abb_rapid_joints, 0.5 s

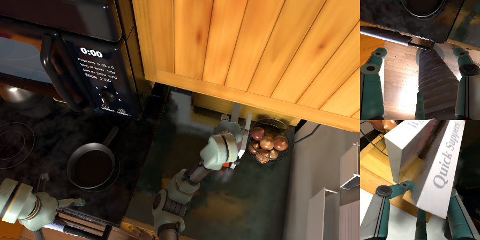R joints 54 18 49 102 18 -124 -78, 469 -677 211, 44 -56 -71, 70 70 -12, 19, tips 0 -26 147, 9 10 143, -9 10 143. L joints 102 7 -82 91 -120 123 -46, 451 -45 256, 0 0 -100, 0 -100 0, 142, tips 0 82 147, 71 -41 147, -71 -41 147. Torso joints 454. Camera 186 -301 1089, 39 -23 -89, -48 -88 1
T_ROB_R: MoveAbsJ [53.8,18.1,48.9,102.3,18.2,-124.5,-77.7], vmax, fine, tool0;
T_ROB_R: g_MoveTo 19.1;
T_ROB_R: Set_thumb [0.0,-26.0,147.2];
T_ROB_R: Set_index [9.3,9.7,143.0];
T_ROB_R: Set_middle [-9.0,9.8,143.2];
T_ROB_L: MoveAbsJ [102.3,6.7,-82.1,91.1,-120.1,122.6,-46.3], vmax, fine, tool0;
T_ROB_L: g_MoveTo 142.1;
T_ROB_L: Set_thumb [0.0,82.0,146.6];
T_ROB_L: Set_index [71.1,-41.0,146.5];
T_ROB_L: Set_middle [-71.1,-41.0,146.5];
Set_torso [453.9];

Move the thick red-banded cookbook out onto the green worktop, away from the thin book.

T_ROB_R: MoveAbsJ [58.9,13.7,53.7,111.0,20.3,-133.5,-78.6], vmax, fine, tool0;
T_ROB_R: g_MoveTo 4.3;
T_ROB_R: Set_thumb [0.0,3.0,132.2];
T_ROB_R: Set_index [7.3,-10.3,136.0];
T_ROB_R: Set_middle [-7.1,-9.8,137.0];
T_ROB_L: MoveAbsJ [102.2,6.9,-82.0,91.4,-120.1,122.6,-46.1], vmax, fine, tool0;
